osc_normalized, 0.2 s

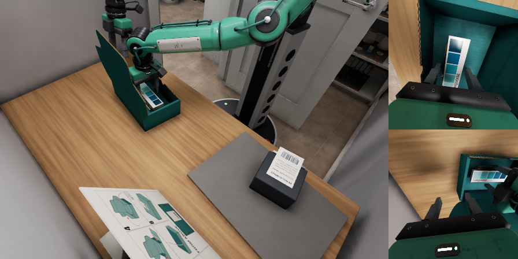R 621 -186 148, 19 17 -97, -28 95 12, 60. L 596 -27 53, 0 0 -100, 100 4 0, 61. Base. Camera 849 575 642, -40 -48 -78, -81 58 6

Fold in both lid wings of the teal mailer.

[0.034, 0.000, 0.101, -0.011, -0.035, 0.304, -0.08, -0.011, 0.014, 0.180, 0.000, 0.000, 0.000, -0.11, 0.000, 0.000, 0.000]
